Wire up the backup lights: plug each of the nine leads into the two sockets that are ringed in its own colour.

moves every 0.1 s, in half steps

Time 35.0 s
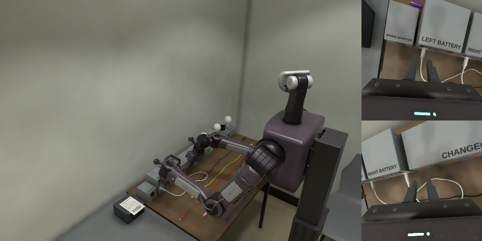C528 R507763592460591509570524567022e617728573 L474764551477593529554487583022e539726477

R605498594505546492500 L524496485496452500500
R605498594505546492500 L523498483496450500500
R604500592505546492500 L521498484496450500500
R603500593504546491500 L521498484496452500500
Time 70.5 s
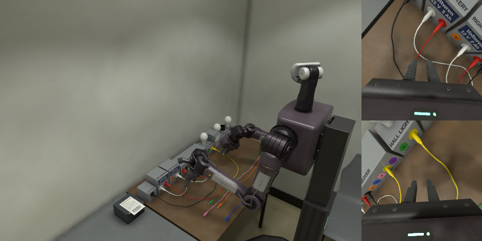C528 R568765632466590527594529520022e668734601 L504763552466594504500496600022e583735495

R619506567503538486500 L555506479497460499500
R618508565500540486500 L555508479497460499500
R618510562500540486500e537500476 L555510479497460499500e515500476
R618510562500538486500e532500475 L554510477497460499500
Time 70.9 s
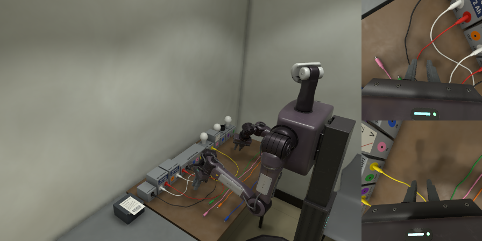C528 R594766646485592535598519492022e680734595 L516765547467594491469498595022e587735488

R619510564499538487500e526500474 L554510480499458498500
R618512562497540488500e519500474 L555512479499458498500
R617512560497540488500e513500480 L555514479499460498500
R619512559496538486500 L554514480499462498500
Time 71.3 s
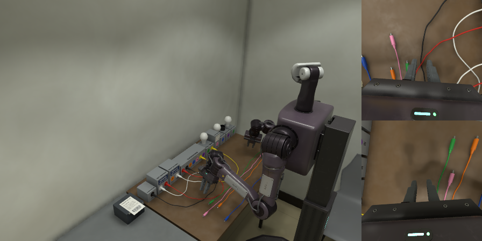C528 R617768658501594535594511466022e684734588 L527768543471594482444499583022e591735483

R615512557494538487500 L549512480497464499500
R603510550495534489500 L541510483497470499500
R589510543496530491500 L533508488499476498500
R567506531497522492500 L523508492502482499500
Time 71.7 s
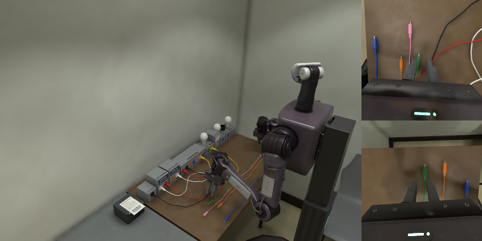C528 R641771671519594528581501441022e685734587 L537770540478594474425500566022e594735480

R543502520498514497500 L517504494500488500500
R521500510
R506500501
hold
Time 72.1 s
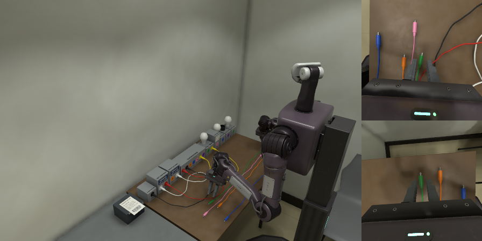C528 R645771673521594526579500438022e684734588 L538771539478594473422500563022e594734479

hold
L501500497
hold
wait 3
R500514500502502499496 L502512499500506500496
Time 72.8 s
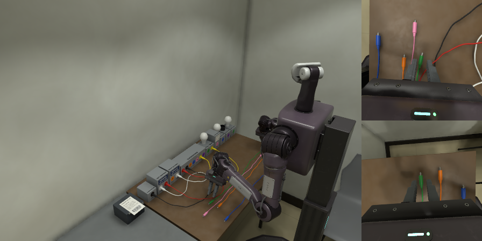C528 R645772673521594527579500438022e685734588 L538771539478594473423500563022e594734479

R498530501 L502526499502512499500
R499540503500502500500 L502540496502514499500
R498542501 L502548496500514500500
R499536498 L502544496
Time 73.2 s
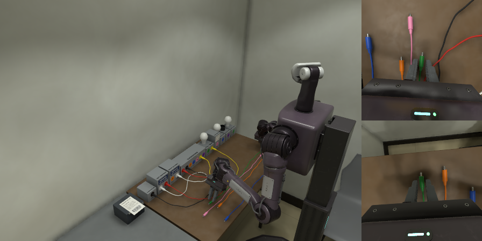C528 R645781673522594527578500437018e689732591 L539780539476594475430501571018e592733474

R502524499 L501532497
R503512498 L502516499
R501502497500500500482 L502504499503500501482
R501502497
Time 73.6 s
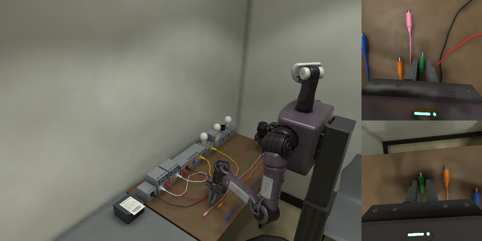C528 R645783673522594527578500437018e691732592 L539783539476594476430499571018e590732472

L502502499500500500500
hold
hold
hold
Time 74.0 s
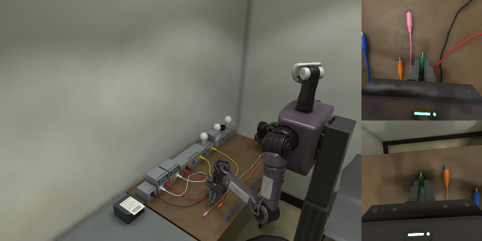C528 R645783673522594527578500437010e691732592 L539783539476594476430500571010e590733473

R499498498 L498498501
R489482502 L492482510
R475462509500498500500 L485458524500502500500
R455444526500490500500 L477434550500508504500e489512561
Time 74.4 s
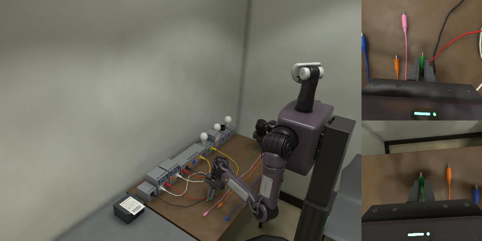C528 R641778675521594527579500439010e688733593 L536777543475594476431500572010e590734476

R437438543500478500500 L470422576503516508500
R423452561500462500500 L469428600502526511500
R420472572500450500500 L472440615501534513500
R434484568500444500500 L481452626507542515500
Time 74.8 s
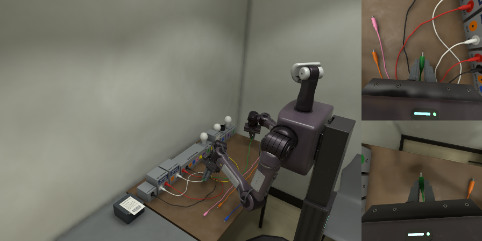C528 R624769690513594532594499466010e675732605 L530762567462591485449493585010e581734493

R450490556501442502500e471482552 L495462629511548514500
R465492542501442502500e482484542 L515476631516554511500
R476492532501442502500e487486535 L529490631520558506500
R481492526500442500500e491486530 L543502627522560500500
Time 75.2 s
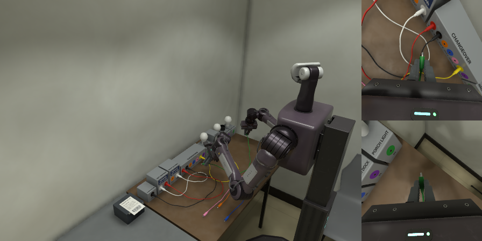C528 R617768699499594534600500505010e670729614 L533758593455589509483481597010e569730505

R485492521500442500500e492484529 L554510622521560496500
R490492518500442500500e494482532 L563516617521562492500
R494494516500442500500 L568520611520562487500
R494494516500444500500 L572522608519562485500e476474544
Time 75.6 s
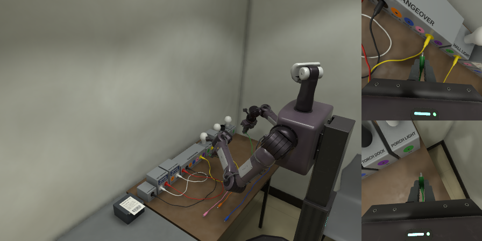C528 R615767704482594529585499553010e669726620 L548762623474587542530466589010e563725512

R490498518498446501500 L569524608516562485500
R479516523498452501500 L545536597513552487500
R471534528500464500500 L521548581511538488500
R473534524502482499500 L498546553507522493500
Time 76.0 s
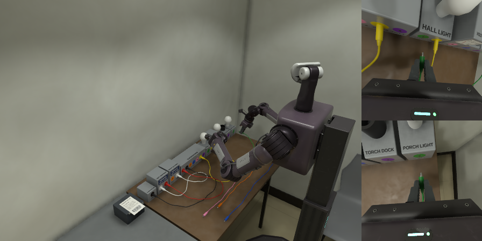C528 R610771709474594521565500576010e669719629 L555770642497584553554456572010e560719525

R479524516 L487532525
R491512504 L492516505
R499500498501500502500 L499504498
hold
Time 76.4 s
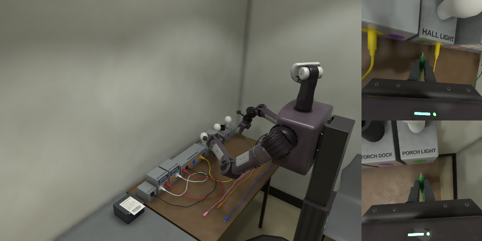C528 R608775712474594522563500578010e668718631 L554774645500584555556455569010e560717529

hold
hold
hold
R500496496 L500498496
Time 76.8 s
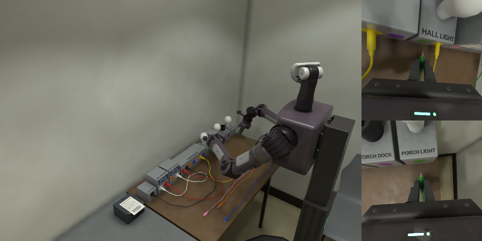C528 R608775712474594521563500578010e668718631 L554775645500584555556455569010e560717529

L498498494
R500496496
L501498497
hold
hold
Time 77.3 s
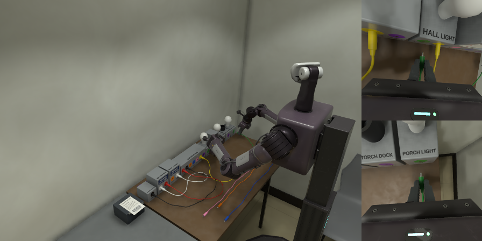C528 R607775712474594521563500578010e668718631 L553775645500584555556455570010e560717528

R493496504 L493498504
R486494511 L485496510
R484494515 L481496512
R484496512 L483498511
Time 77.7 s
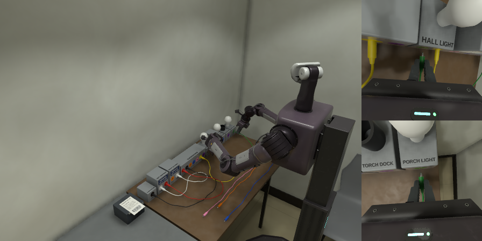C528 R604775715474594521563500578010e666716633 L550774648500584555556455570010e560715531

R487496509 L485498507
R488496508 L487498506
R485494510503500501500 L485494510
R483492514504500502500 L480494513
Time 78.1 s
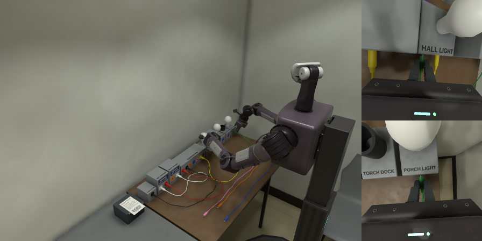C528 R602775717474594521563499578010e663713635 L548775650500584554556455570010e560712535

R477490517503500505500 L476492518504498502500
R472488520 L474490519
R477488517506502506500 L476490518505496504500
L479490516
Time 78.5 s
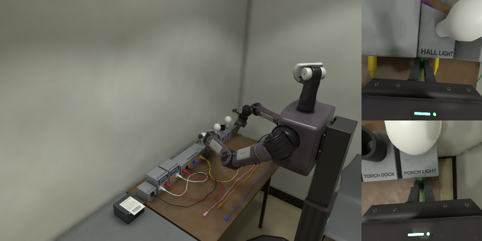C528 R601775718474594521563500578010e660711637 L547775650501585553556456570010e560709538

R489492509506500506500 L488492510507498503500
R498494504502500503500 L497494502506498501500
R502494499 L502496499503498501500
R502496496 L502496496
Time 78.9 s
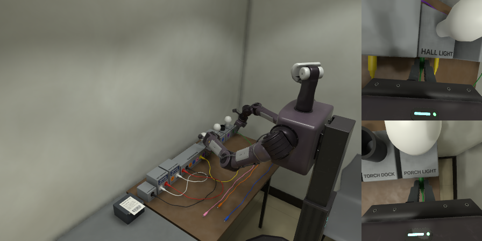C528 R601775718474594521562500578010e661712637 L547775651501584554556455570010e560711536

R502496496 L502498496
hold
hold
hold
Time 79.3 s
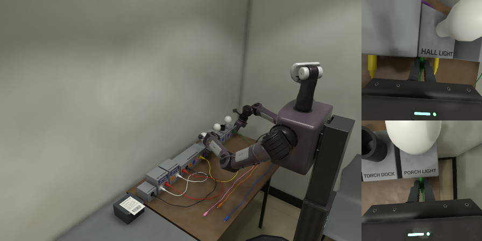C528 R601775718473594522562500578010e662713636 L547775651500584555556455570010e560712535

hold
R504494495 L504496495
hold
R506494494 L506496494
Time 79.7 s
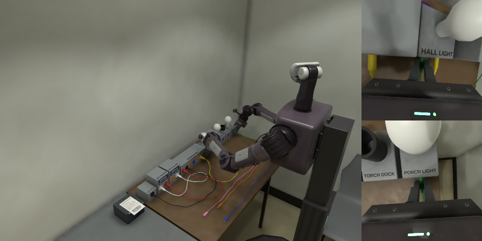C528 R601775718473594522562500578010e663713635 L547775651500584555556455570010e560712535

hold
hold
R507496496499500498512 L504496495500502500512
R505496497
hold
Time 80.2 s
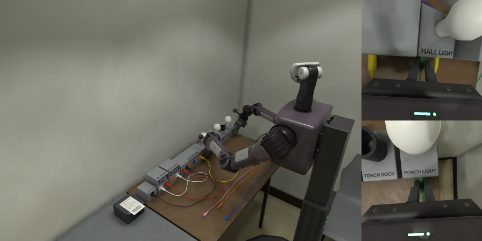C528 R601775718473594521562500578010e663713636 L547775650500584555556455569014e560712535

L502496496
R507494496 L500496496
R503490493 L501492494
R505480492 L499478484e488496493
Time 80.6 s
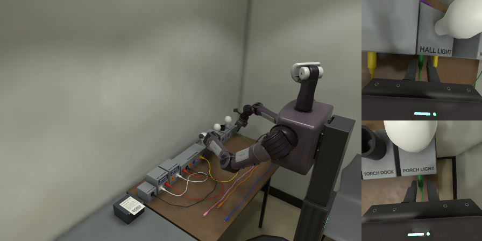C528 R602774718473594521563500578022e663713636 L548774650500584555556455569022e560712535

R509466487500502500500 L498462468500498500500
R516450473500508500500 L492456436498488501500
R525446458500518500500 L489458405495476503500
R533460443502532499500 L482472383491464504500
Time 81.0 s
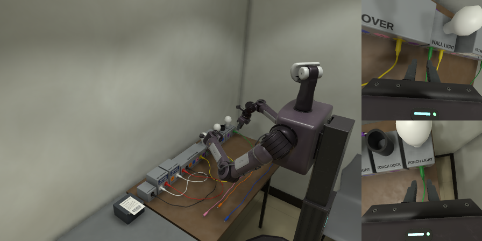C528 R606763711476594525570500571022e664717632 L545764634492585552548458577022e557718522

R535482432500544500500 L479490371487456506500
R534496431500548500500e486554419 L477500368487454506500e520536423
R535500432500550500500e482550412 L477500368486452504500e532534432
R536502430498550501500 L478502365485452502500e553536445
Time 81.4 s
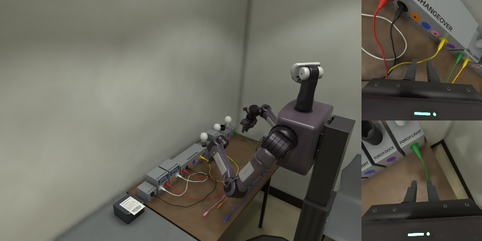C528 R613763698484594531589500545022e663729614 L541764609475588539523466591022e562727504

R537502429500550500500 L479504364484452501500
R537504429499550498500 L482506364484452501500
R535506428499548498500 L482508364483452499500
R533510429500548500500 L481512363485450498500
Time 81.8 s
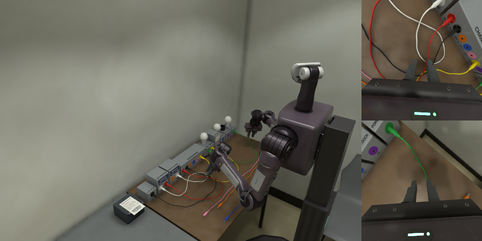C528 R622764681499594535600500504022e666734598 L535765576463592515484478596022e580734494

R536512430500548500500 L484514363485450495500
R536512430500548500500 L485512362485452495500e568506469
R535514428500548500500 L488512363485452495500
R534516431500548500500e536498463 L487514366486452493500
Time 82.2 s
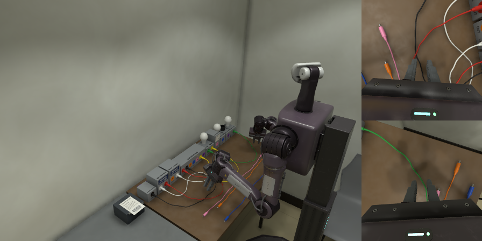C528 R629767665511594533594500467022e677735587 L532767546465593492450489586022e595735485

R533516433500546500500 L489516367487454491500
R529516441500540500500 L491516378489458490500
R524512452500532500500 L492512396490462492500e533498500
R518508465498522501500 L495508425492472495500
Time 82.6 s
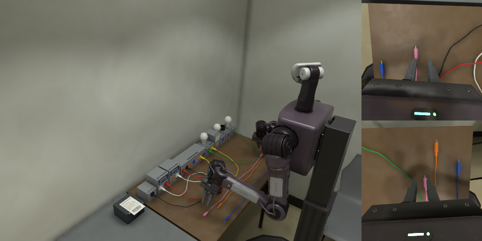C528 R635770654519594529583500444022e685734580 L529770523475594477428498569022e605735482

R511506476498516501500 L498506452495482496500
R505502490 L501504476498490497500
R502500496
L502500499
hold
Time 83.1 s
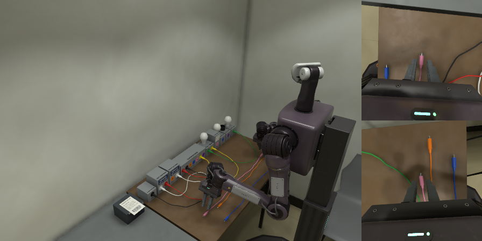C528 R636771651521594527578500438022e686734578 L529771517479594473422501563022e607734482

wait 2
R500500500 L500500500
R499502503 L498500501
hold
R500500500
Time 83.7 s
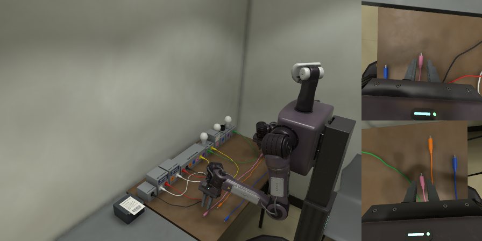C528 R636771652521594527579500438022e686734579 L528771517479594473422501563022e606735482

hold
hold
R502514499500496500496 L502514499501500502496
R502530499500492500500 L503530498501498502500
R503540498500492500500 L503542498
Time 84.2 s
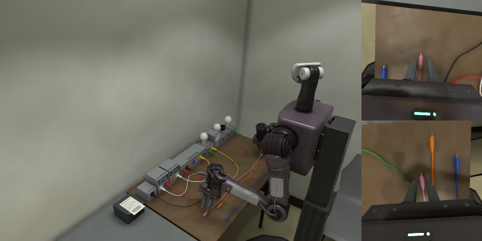C528 R636775652520594528580500440018e689733580 L529775517479594473422500562022e605734479

R501542497500494500500 L502544499500498500500
R501536497 L502538499
R502526499 L502526499
R502514499 L502512499
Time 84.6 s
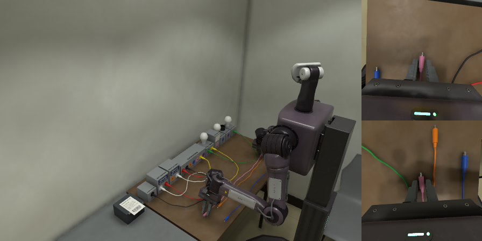C528 R636783652520594528582500443018e695731586 L529783517479594473421500561018e600733472

R502504499500500500482 L502504499501500502482
hold
hold
hold
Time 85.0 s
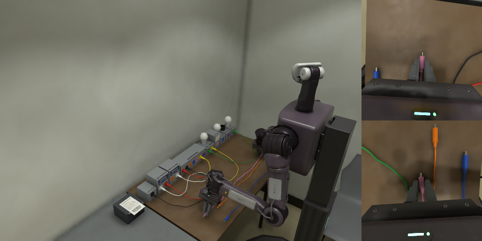C528 R636783652520594528582500443011e695731586 L529783517478594473421499561010e600732471

hold
hold
R499498498 L498498501
R491486501 L492484510
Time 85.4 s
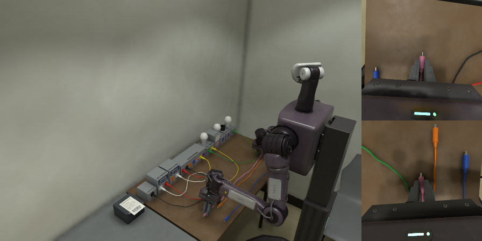C528 R635783652520594528582500443010e694731586 L529783518478594473421499561010e600733472

R478468510500498500500 L482464524500502500500e500514552
R456450521500494500500 L471444547500506500500
R435442532500488500500 L462432570498512501500
R417452541500480500500e413510539 L456436587496520505500
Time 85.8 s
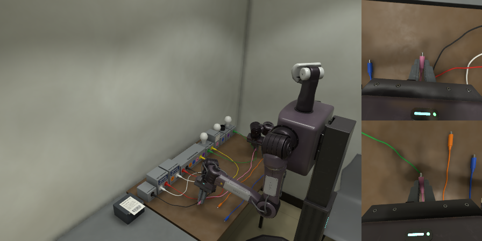C528 R624772657518594529586500449010e682735587 L521770530476594474426499567010e597736486

R404466547500472500500e418502557 L455446600495528508500
R399480546501464502500e432494565 L458456608497536507500
R404490543501456502500 L466466614499542506500
R416492528501450502500 L487476620502548506500
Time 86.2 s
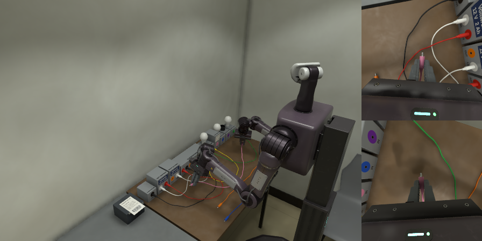C528 R604769667510594533596499472010e667734600 L513762552466592479444499583010e582734499

R430492514501446502500 L504484618503554505500
R443494501498446501500 L522494609504560502500e470486538
R454494494498446501500 L535500603504560500500e478486536
R459494488501446502500 L545506600505558497500
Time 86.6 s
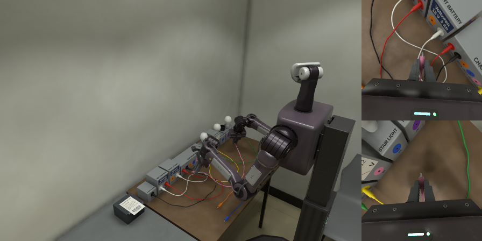C528 R589768668494594534598500518010e662732606 L518761580459591500490496599010e574731507

R463494483500446500500 L548510593504558495500
R468492480500446500500 L553512590503560493500
R470494479500446500500 L556512588503560493500
R468496480500448500500e483498504 L556512588503558493500
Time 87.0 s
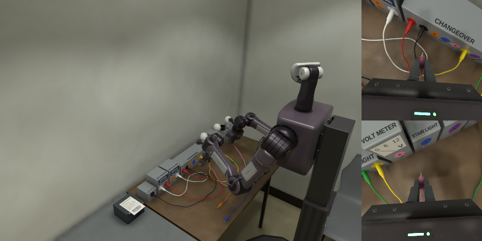C528 R583767665482594530585499552010e660731607 L529763598465592516530494595010e569728512

R464502485498450501500e483496504 L551518586503556493500
R459518495498458501500e497486533 L531532582503548493500
R456534509500470500500e509476558 L508544568501534494500
R466536514 L490542544501518497500
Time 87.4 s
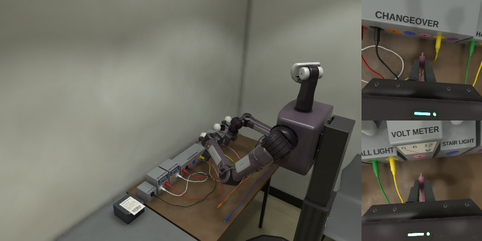C528 R572772665474594521563500577010e659729613 L535772618478594527562492578010e558720519

R483526514501496502500 L483530522502506499500
R494510506 L490514506
hold
hold
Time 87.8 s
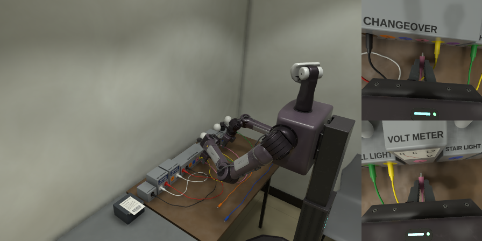C528 R571775666473594521563500578010e660727617 L534775620478594528563492577010e556718521

hold
R492498505 L488500503
R484496512 L479498508
R481496515 L479496511
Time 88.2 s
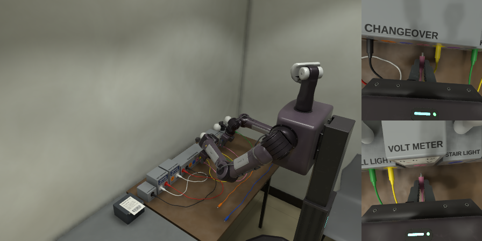C528 R569775669473594521563500578010e658726618 L531775621478594528563492577010e555716522

R481496512 L480498510
R487496509 L484498508
R488496508 L488496508
R487496509 L487496509503500501500
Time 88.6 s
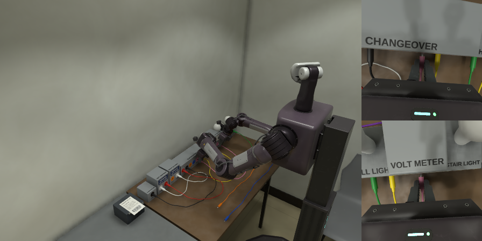C528 R565775671473594521563500578010e655724620 L527775624479594528563491577010e554714525

R481494515503500501500 L480494513
R476492518505502504500 L473492517504498502500
R472490520 L469490522506496506500
R477492517 L472490520
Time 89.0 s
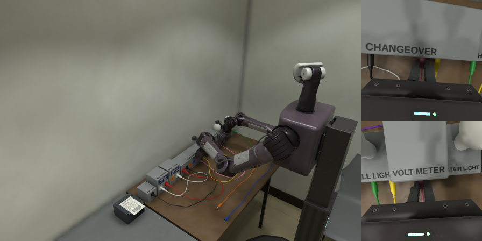C528 R564775672474594522563499578010e652722622 L526775625479594528563491577010e554712527

R479492516 L479492516505498504500
R489494509 L487494509
R497496502503500505500 L494496502504498502500
R501498497501500502500 L499496498503498501500
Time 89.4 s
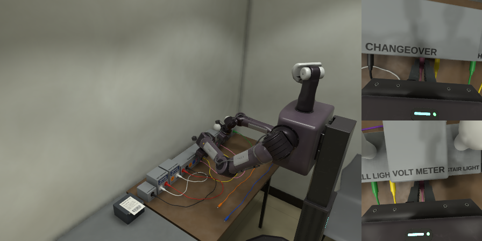C528 R564774672474594522563499578010e653723622 L526775625479594528563491577010e554713527

R504500495 L502498496
L501498494
L501498494500500500500
hold
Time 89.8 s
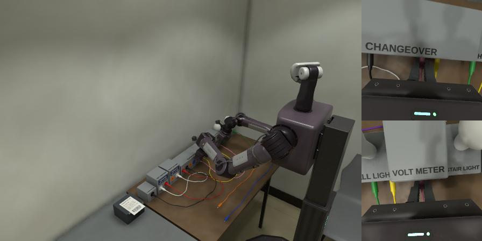C528 R564775672474594522563499578010e654723621 L526775625479594528562491578010e554714526

hold
R501500497500500500512 L501498497500500500512
R499500498 L499498498
hold
